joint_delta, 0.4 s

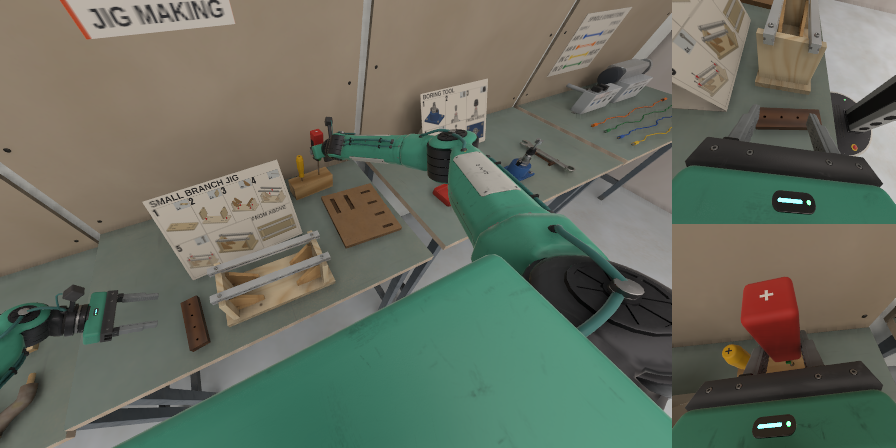R joints 75 34 -99 56 40 -21 -121, 903 -321 198, 83 7 -56, 7 -100 -2, 42. L joints 30 62 -50 87 -56 66 -96, 517 330 129, -2 -82 -58, -100 3 -1, 70. Torso joints 760. Base. Camera 125 -32 763, 55 -27 -79, -43 -90 0

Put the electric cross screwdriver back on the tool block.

R489495506491485506508490 B500500500
